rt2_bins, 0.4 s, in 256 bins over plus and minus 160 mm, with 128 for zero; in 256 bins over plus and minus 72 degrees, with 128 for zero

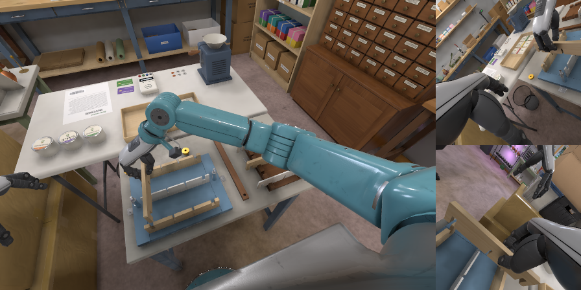R 465 73 149, 0 0 -100, 7 100 0, 5, tips 15 37 124, 23 57 125, 7 57 125. L 413 313 218, 1 1 -100, -94 34 0, 96, tips 15 12 123, 21 -106 124, 4 -106 125. Base. Camera 133 -27 622, 58 -22 -79, -36 -93 0

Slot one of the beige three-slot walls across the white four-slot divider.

0 125 142 109 128 128 134 255 128 128 128 128 128 128 128 128 128 128 128 128 128 128 128 0 128 128 128 128 128 128 128 128 128 128 128 128
